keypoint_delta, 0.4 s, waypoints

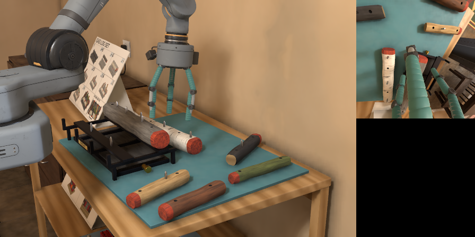R -33 407 1222, -11 98 -13, 6 -13 -99, 99. Base. Camera 562, -1 32 95, 100 2 0

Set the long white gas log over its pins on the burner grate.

R476526637513490528534516528 B500500500
